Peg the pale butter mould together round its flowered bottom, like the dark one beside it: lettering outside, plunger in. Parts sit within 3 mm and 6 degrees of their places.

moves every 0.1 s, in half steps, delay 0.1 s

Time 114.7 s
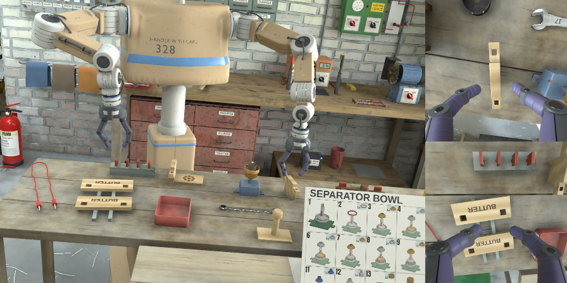C523 R432658616510599503599490495039t500472646i500528647e377566618 L593678628500600500402500480045t500531646i500470646e594572671

hold
hold
L499504504t500495500i500504500
L499512504
L502522504t500495500i500504500
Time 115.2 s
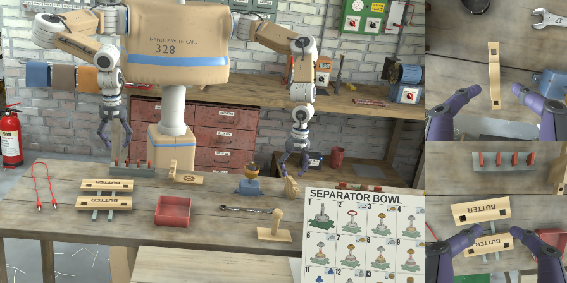C523 R433658616510599503599490495039t500472646i500528647e378566618 L593679628500600500402500480041t500529646i500471646e594572671

L502526504t500495500i500504500
L499528504t500495500i500504500
L499526504t500495500i500504500
L499520501t500495500i500504500
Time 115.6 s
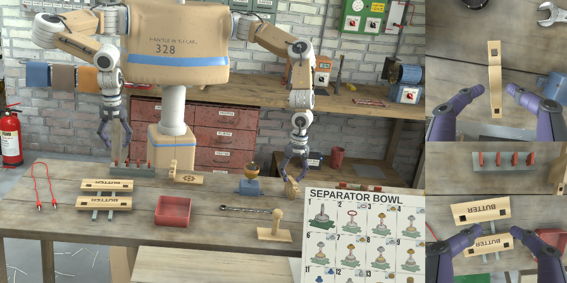C523 R433658616510599503599490495039t500472646i500528647e378566618 L593685629500600500402500480030t500523646i500476646e592577670

L500512503t500495500i500504500
L500504503t500495500i500504500
Lt500495500i500504500
Lt500495500i500504500
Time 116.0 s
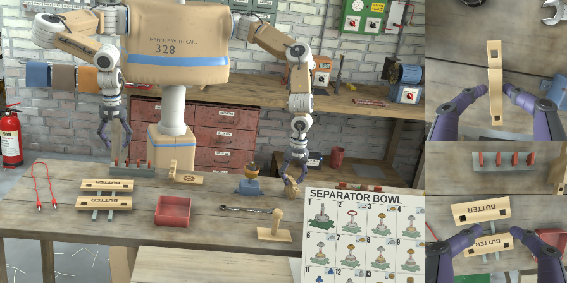C523 R433658616510599503599490495039t500472646i500528647e378566618 L593688629500600500402500480019t500516646i500481646e590580670

Lt500495500i500504500
Lt500501500i500501500
Lt500493497i500511496
Lt500485493i500522490
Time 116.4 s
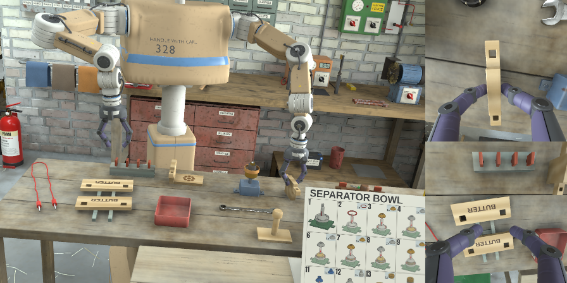C523 R433658616510599503599490495039t500472646i500528647e378566618 L593688629500600500402500480016t500515646i500482647e590579670

Lt500478489i500530485
Lt500480490
Lt500480490
L497494503
L497478503
